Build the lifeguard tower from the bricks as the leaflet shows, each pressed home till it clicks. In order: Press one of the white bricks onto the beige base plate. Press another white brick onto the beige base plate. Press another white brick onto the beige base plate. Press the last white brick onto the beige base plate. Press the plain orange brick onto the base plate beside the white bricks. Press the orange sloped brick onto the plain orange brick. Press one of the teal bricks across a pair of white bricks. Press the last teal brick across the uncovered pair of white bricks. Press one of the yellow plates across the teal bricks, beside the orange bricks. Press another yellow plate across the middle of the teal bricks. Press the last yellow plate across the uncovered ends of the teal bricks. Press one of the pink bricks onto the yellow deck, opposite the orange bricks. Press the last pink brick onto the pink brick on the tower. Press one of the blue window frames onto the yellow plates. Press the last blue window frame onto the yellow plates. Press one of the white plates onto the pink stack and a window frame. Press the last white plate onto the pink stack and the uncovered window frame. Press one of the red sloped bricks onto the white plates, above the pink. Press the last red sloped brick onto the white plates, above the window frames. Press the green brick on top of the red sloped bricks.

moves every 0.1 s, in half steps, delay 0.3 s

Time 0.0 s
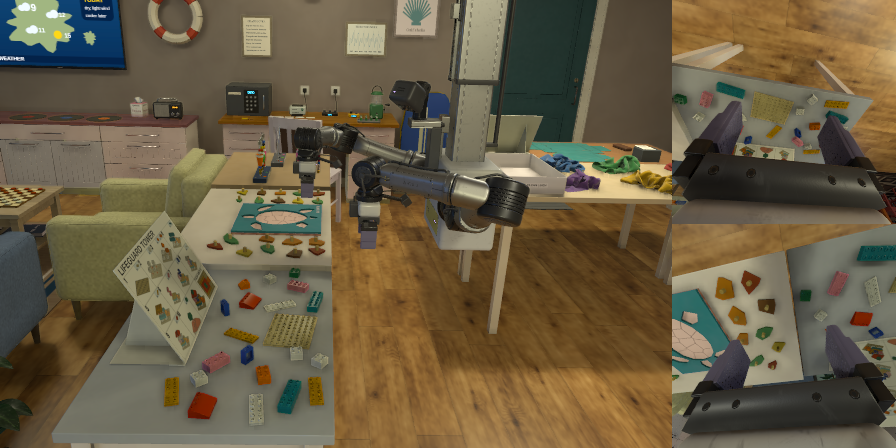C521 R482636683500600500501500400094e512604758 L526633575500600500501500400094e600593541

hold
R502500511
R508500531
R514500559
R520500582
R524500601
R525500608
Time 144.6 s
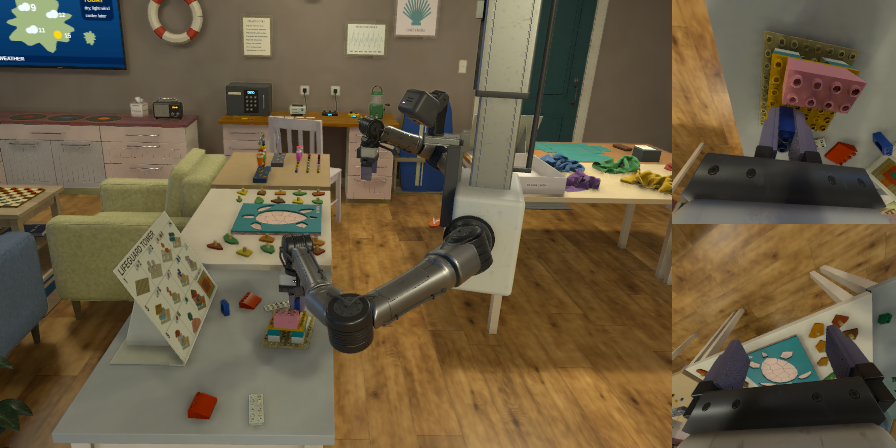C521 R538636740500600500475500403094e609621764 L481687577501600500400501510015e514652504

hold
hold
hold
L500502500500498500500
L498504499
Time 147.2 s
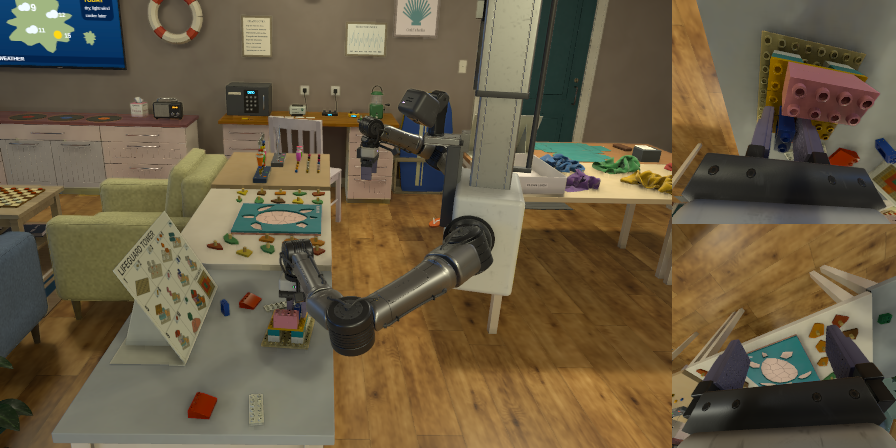C521 R538636740500600500475500403094e609621764 L481690577500600500400500509026e515654504

L455436522500480500500e472462530
L427464534500474500500e462460550
L410494541500472500500e462478561
L405514543500472500500e462494571
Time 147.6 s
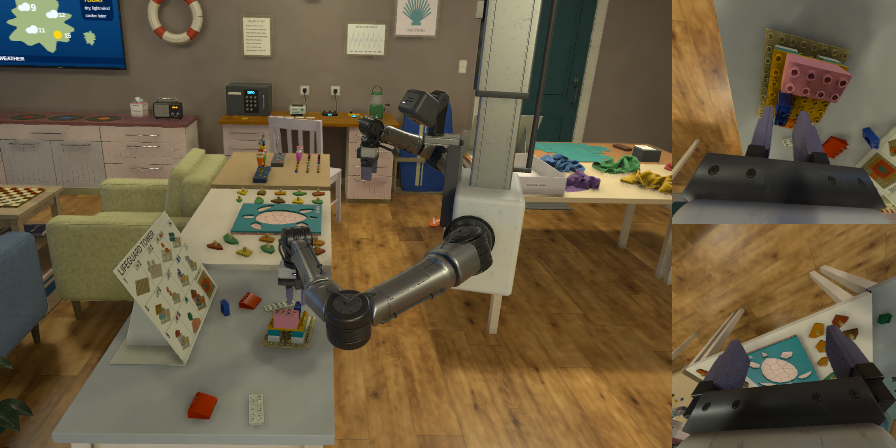C521 R538636740500600500475500403094e609621764 L480679578500600500400500504026e512650505

L406528544500470500500
L406532544499470502500
L407534542499470502500
L407536542501470503500
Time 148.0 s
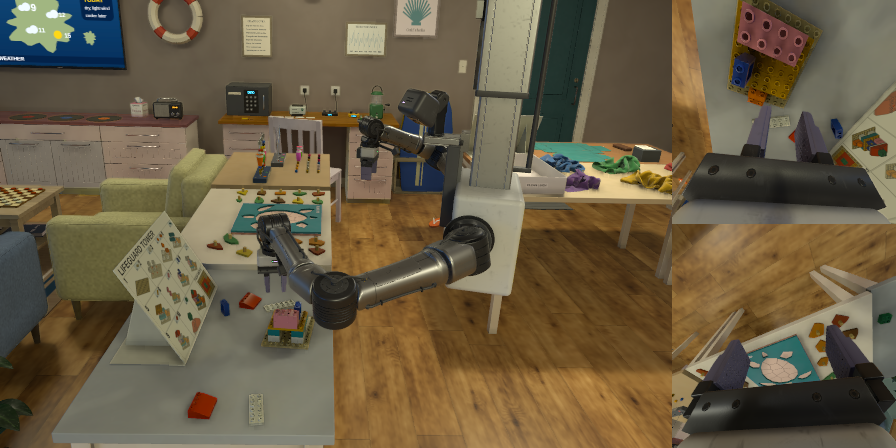C521 R537636740500600500475500403094e609621764 L463676585501600500401501485032e505645517

L410538541501472503500
L415536538499474502500
L430532533499478502500
L443528526499482502500
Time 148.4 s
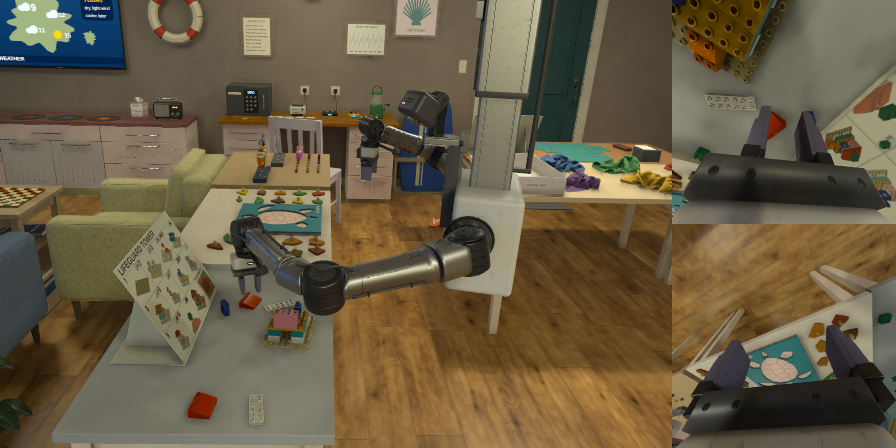C521 R538636740500600500475500403094e609621764 L443682594501600500407501464032e498646534

L462526516499486502500
L478524509499490502500
L490516505
hold
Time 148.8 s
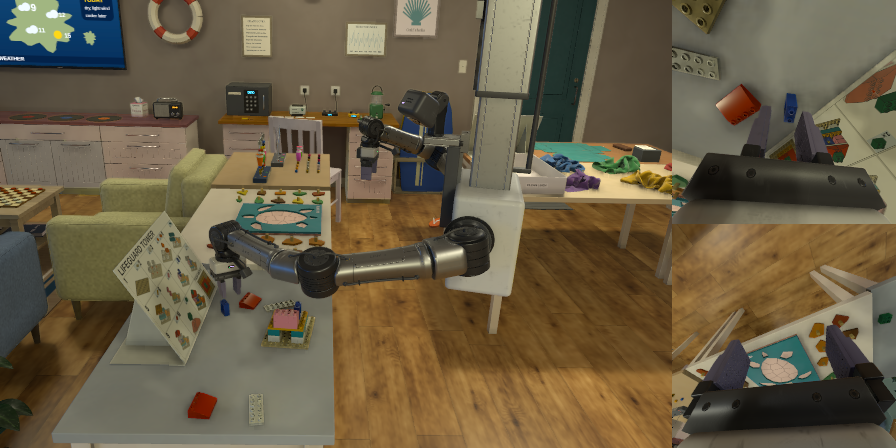C521 R537636740500600500475500403094e609621764 L428688600501600500413501450032e495645554

hold
hold
L498518499
L498536499500502500500
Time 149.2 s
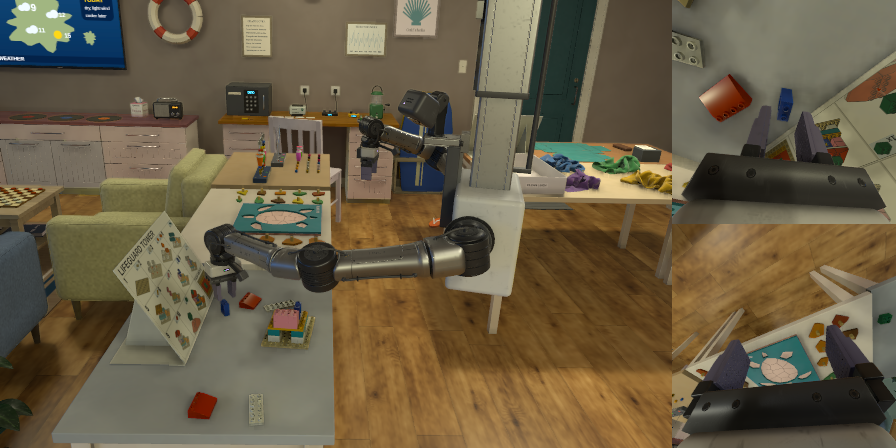C521 R538636740500600500475500403094e609621764 L425691602500600500416500446032e495646560

L498548499
L500546500500500500490
L500538500
L500526500
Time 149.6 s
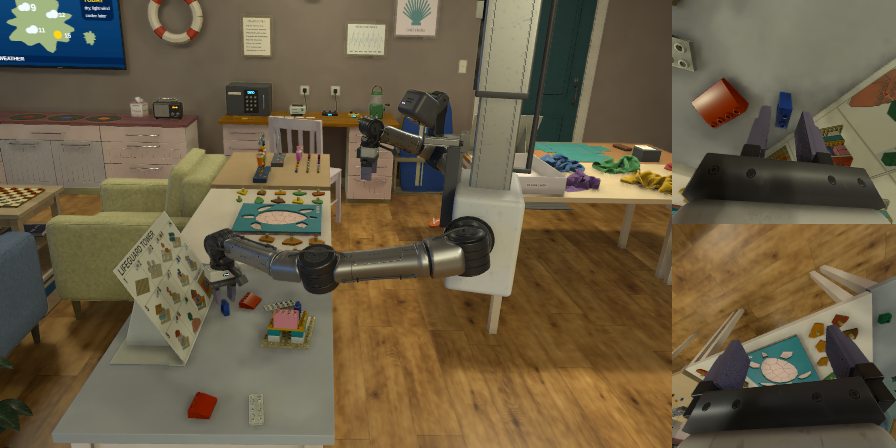C521 R538636740500600500475500403094e609621764 L425696601500600500415500447032e496647560

L500514500
hold
L500500500
L498498499500500500478
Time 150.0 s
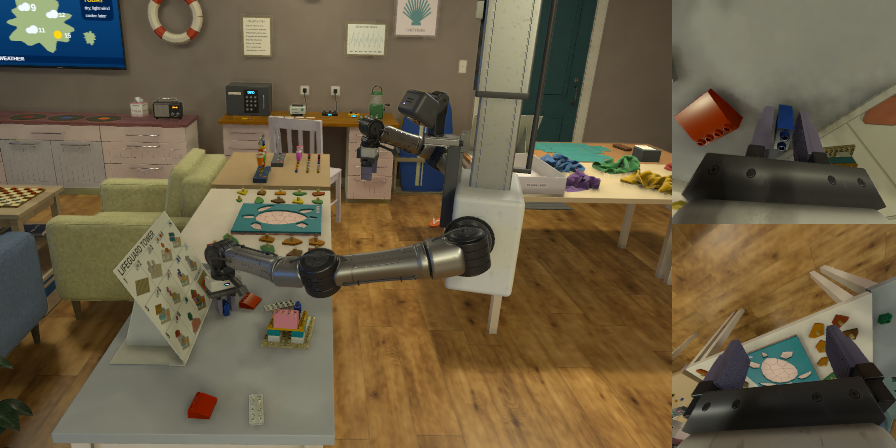C521 R538636740500600500475500403094e609621764 L425703601500600500416500447022e497651562

hold
hold
hold
hold
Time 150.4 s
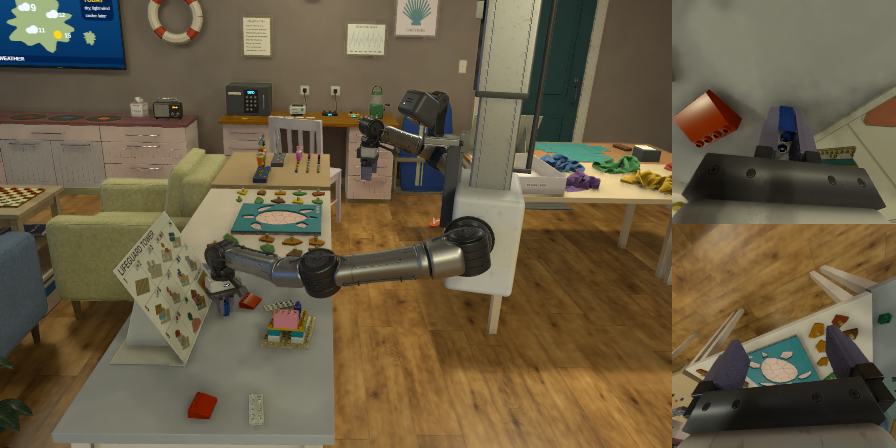C521 R538636740500600500475500403094e609621764 L425703601500600500416500447015e497651562

hold
L508486497500504500500
L516474491500510500500e497490456
L538466478500520500500
L560464465501528498500
L581464456501532498500
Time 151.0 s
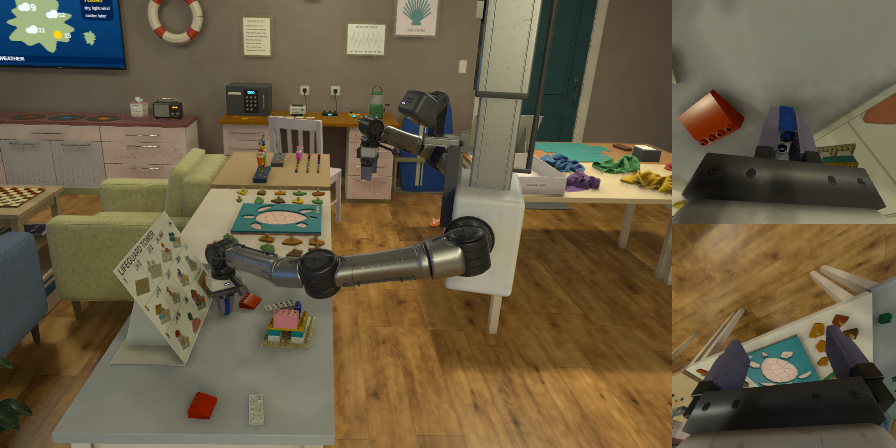C521 R538636740500600500475500403094e609621764 L426701601500600500415500448015e496651561

L589464450501536498500
L591464451501538498500
L589464450501538498500e529490400
L589468452501538498500e530484409
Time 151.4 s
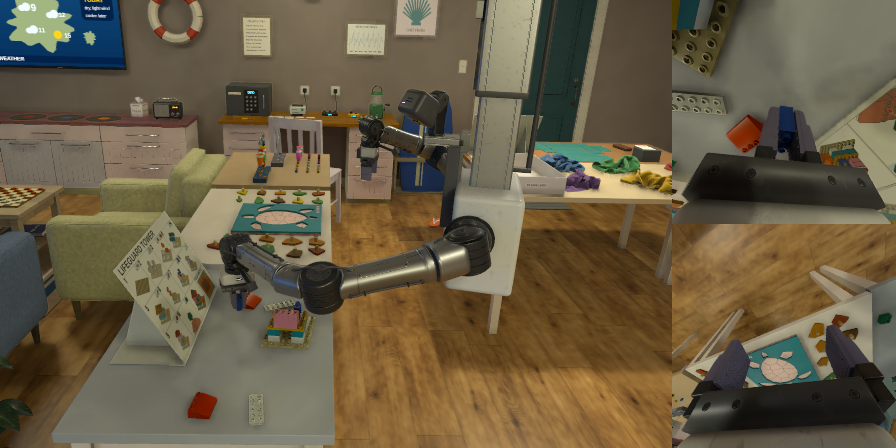C521 R538636739500600500475500403094e609621764 L439694594499600500406499466015e498651541

L586474453501536498500
L575484460501530498500
L561494468501524498500
L539506481499518497500
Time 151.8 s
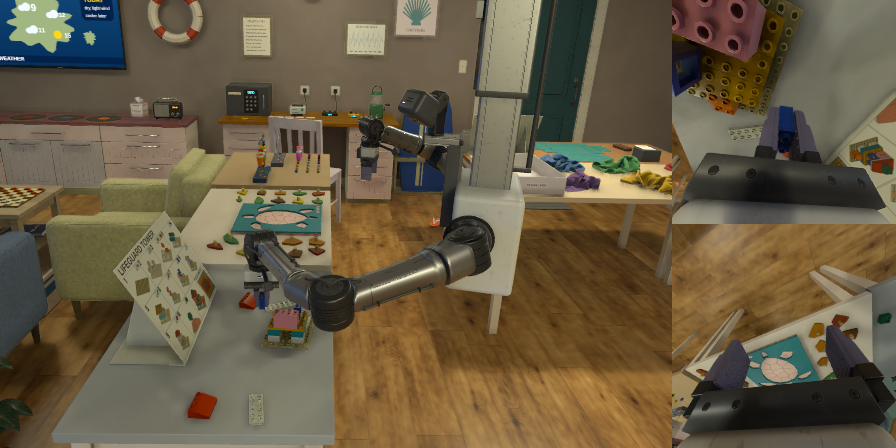C521 R538636740500600500475500403094e609621764 L457687585499600500400499492015e504649520

L519514490498510499500
L506514496500504500500
L501510498
L500506500
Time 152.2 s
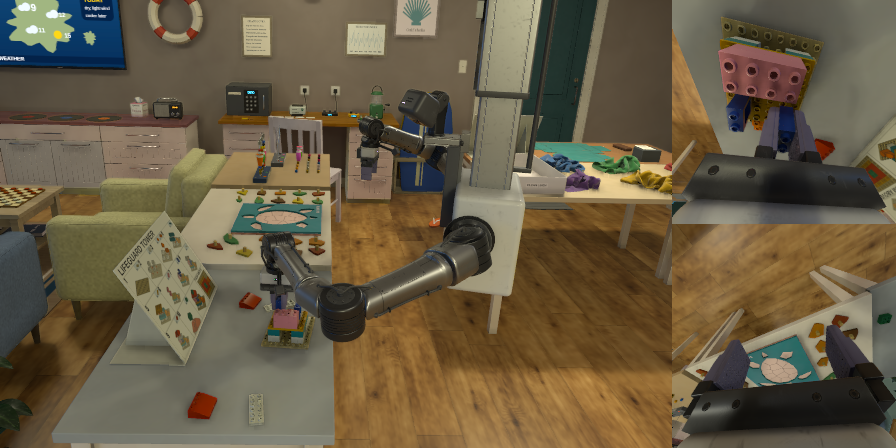C521 R538636739500600500475500403094e609621764 L468687579500600500400500508015e510649509

hold
hold
hold
hold
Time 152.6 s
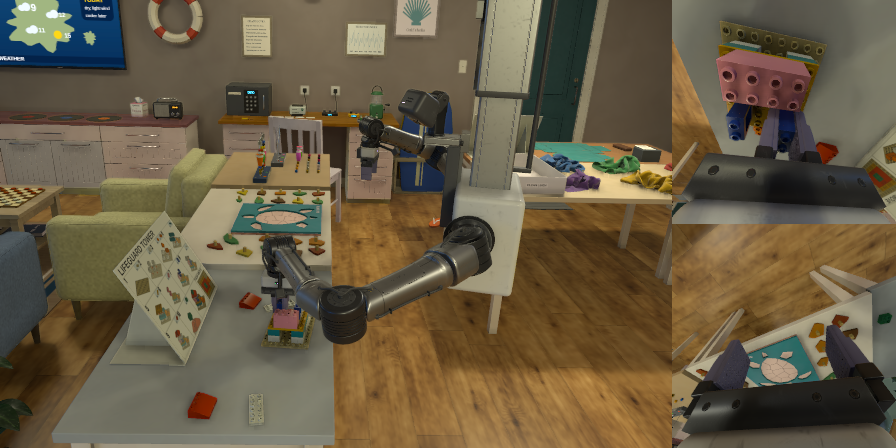C521 R538636740500600500475500403094e609621764 L469688578500600500400500509015e510649508

L500502500
L500504500498500499500
L500504500
L500504500
L500504500
L501506498
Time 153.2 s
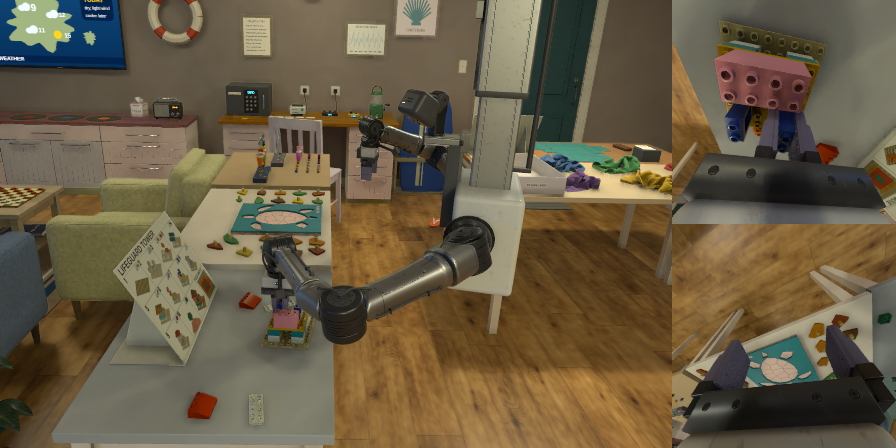C521 R538636740500600500475500403094e609621764 L469689579500600500400500509015e510650508

L500504500
hold
hold
L500508500
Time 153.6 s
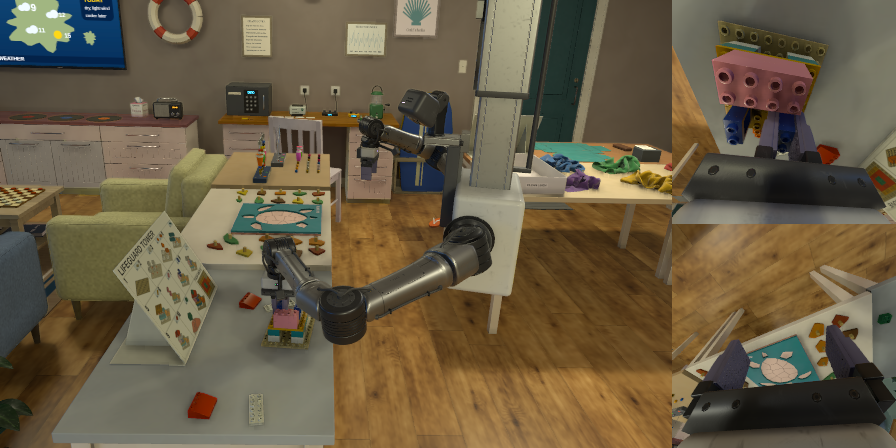C521 R538636740500600500475500403094e609621764 L469690579500600500400500509015e510650509

L500512500
hold
hold
L500504500500500500510
L500500500500500500511
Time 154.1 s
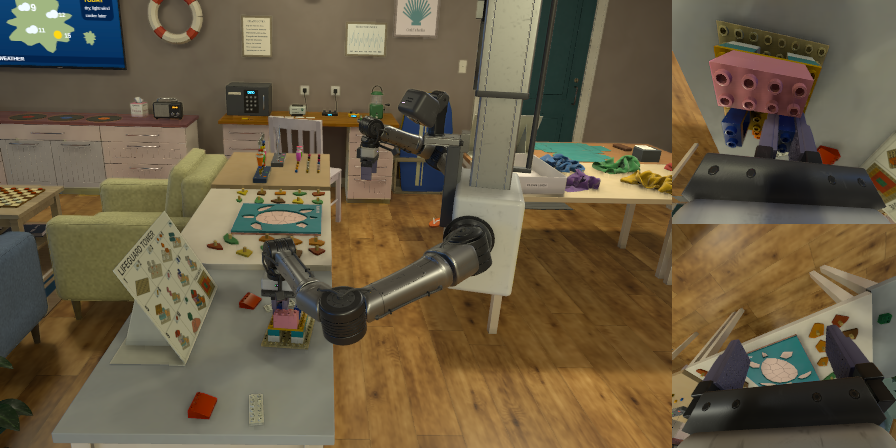C521 R538636740500600500475500403094e609621764 L469691579500600500400500509015e510650509

hold
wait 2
L498496499
L500482500
L500464500
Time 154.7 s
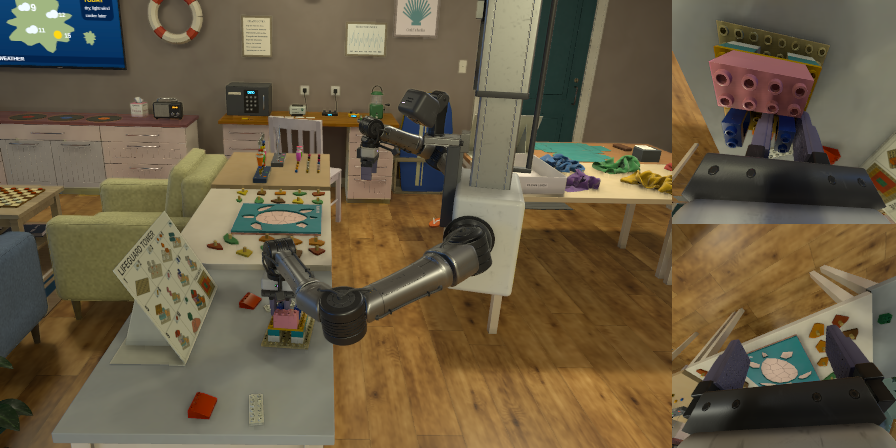C521 R538636740500600500475500403094e609621764 L469691579500600500400500509026e510650509

L500438500500494500500
L498422506500488500540
L496418526500480500540
L494438551500476500540
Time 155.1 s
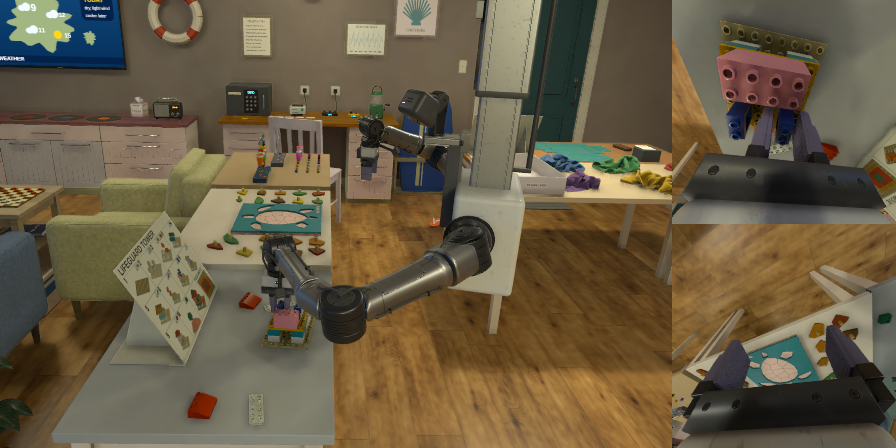C521 R538636740500600500475500403094e609621764 L469687579500600500400500509026e510649509

L493486570500472500540
L494534579500470500540e474516563
L494568577500470500540e479528562
L494576573500472500540e484534560
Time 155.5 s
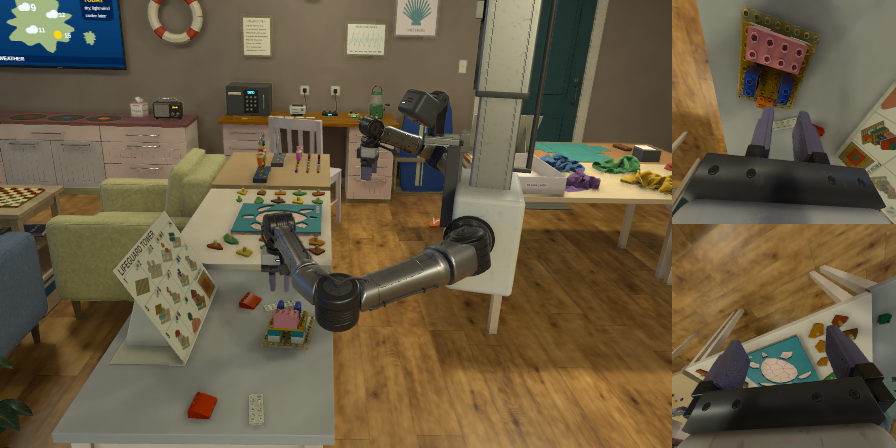C521 R538636739500600500475500403094e609621764 L468672583500600500400500496030e506644514

L492576567500474500537e489538558
L493570564500474500500e491534557
L494558555502478501500
L496546545502482501500
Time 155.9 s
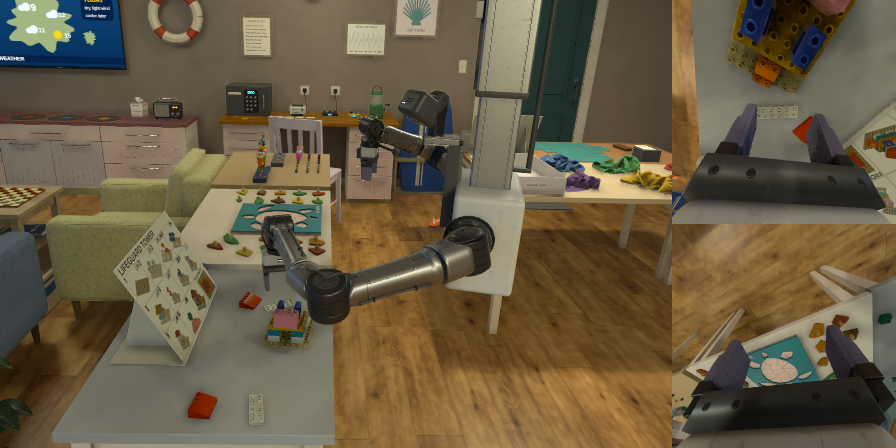C521 R538636740500600500475500403094e609621764 L466682599500600500403500475066e501648527

L497532531499488502500
L499524519499492502500
L499512508
hold
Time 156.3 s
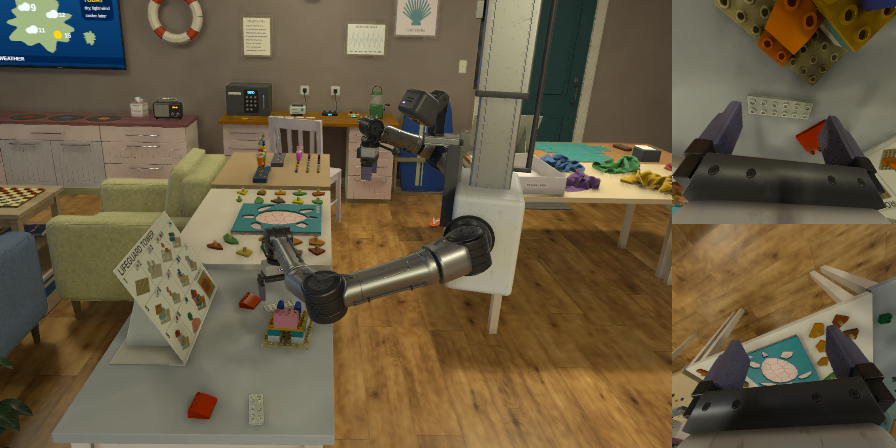C521 R538636740500600500475500403094e609621764 L465695611501600500408501460094e500655537

hold
hold
L500500500
hold
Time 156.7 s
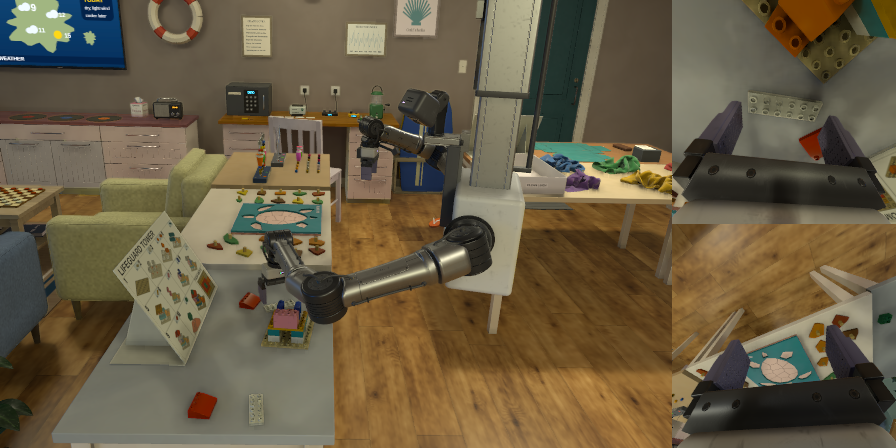C521 R538636740500600500475500403094e609621764 L465698613500600500410500457094e500656540

hold
L501510498501498498500
L501518498
L503524499
L503522499
L501520498
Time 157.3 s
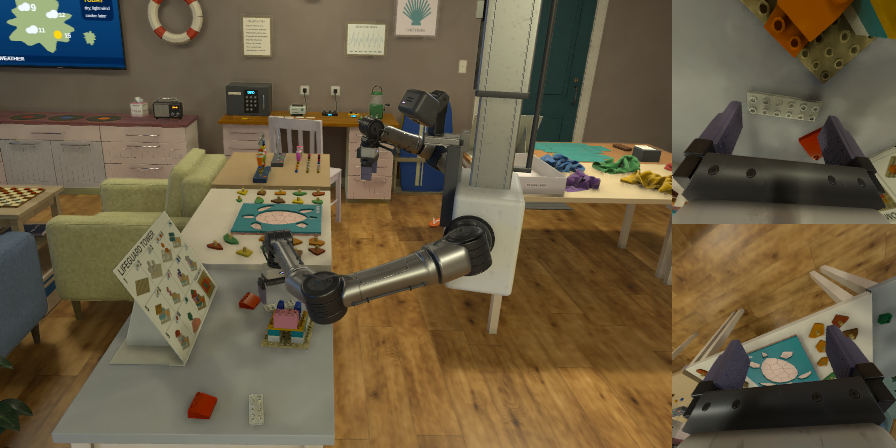C521 R538636740500600500475500403094e609621764 L465699613500600500410500457094e500657539

L500514500
L500508500
hold
hold
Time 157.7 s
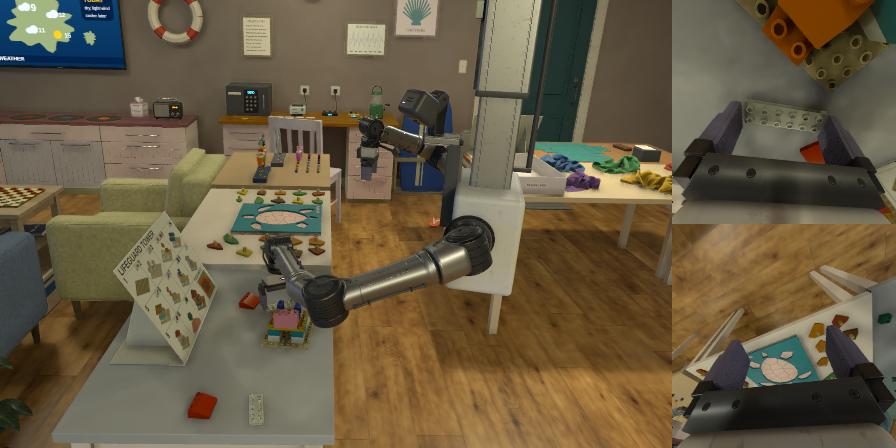C521 R538636740500600500475500403094e609621764 L465703613501600500410501456094e500659539

L500500500500498500460
L500500500500498500460
L500500500500500500460
L500500500500502500460
L500500500500500500490
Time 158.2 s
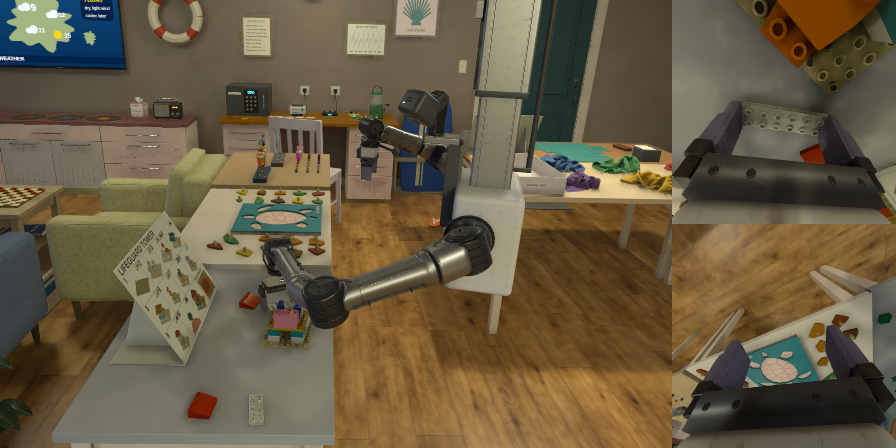C521 R538636740500600500475500403094e609621764 L465704613500600500410500456094e501659539

L500500500500500500490
L500500500500500500490
hold
hold
hold
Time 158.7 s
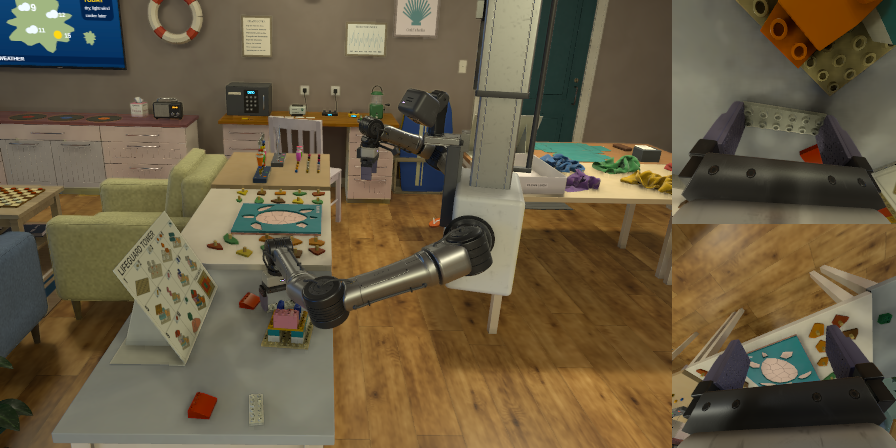C521 R538636740500600500475500403094e609621764 L465704613500600500410500456089e501659539

hold
L500482500500494500500
L501458498500484500500
L501426492500468500500
L505408482500456500500
L512402462500448500500
L518410441498444499500e502448443
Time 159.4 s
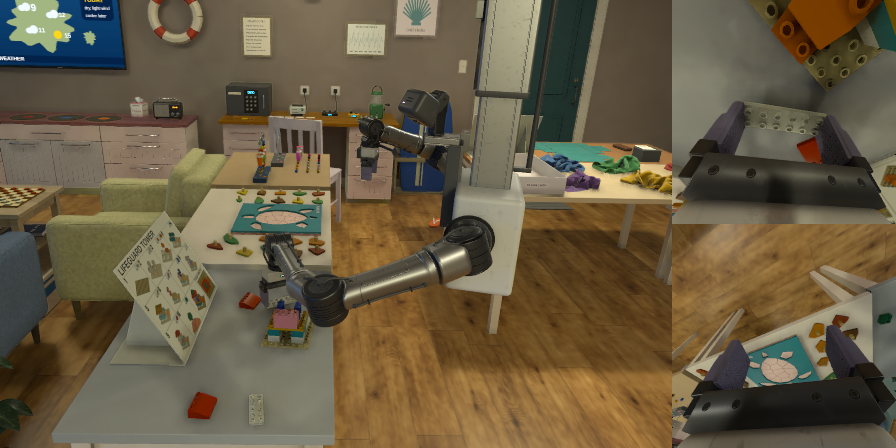C521 R538636740500600500475500403094e609621764 L465698613500600500414500449089e500658539

L527432418499442497500e512442417
L533454401501442498500
L537478392501444498500
L536494394499446497500
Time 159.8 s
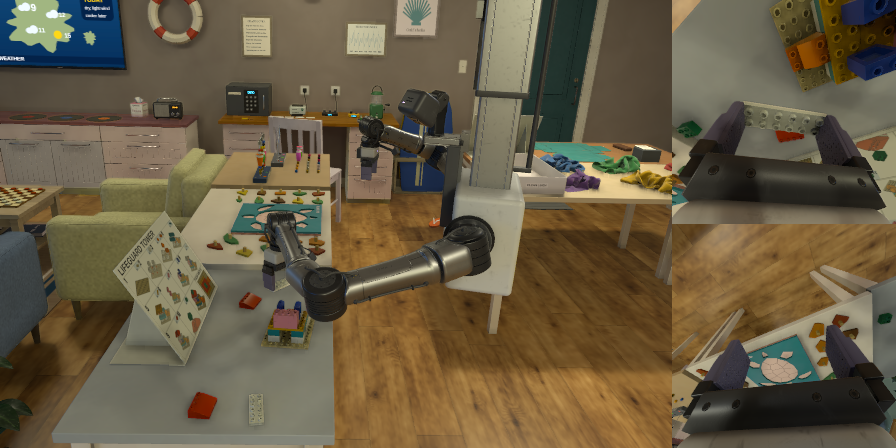C521 R538636740500600500475500403094e609621764 L468679604500600500439500421089e500650532

L531506407499452497500
L525512424500460500500
L516518453500474500500
L508520478500484500500
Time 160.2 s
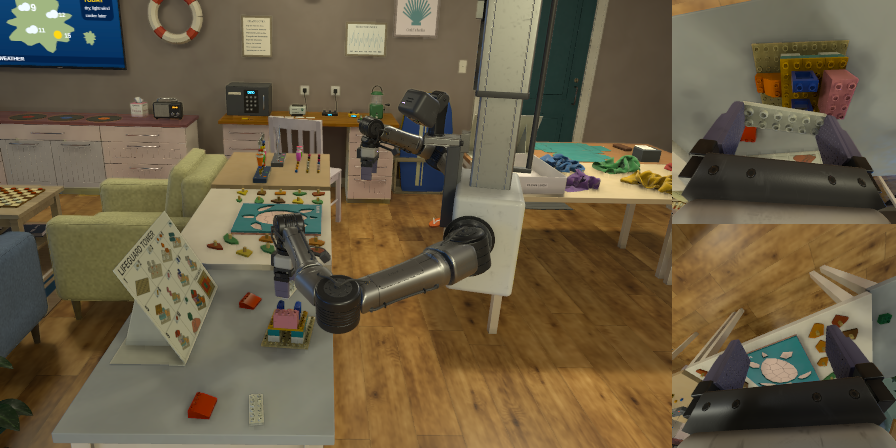C521 R538636740500600500475500403094e609621764 L475675583500600500474500403089e507645512

L502518494
L501512498
hold
hold
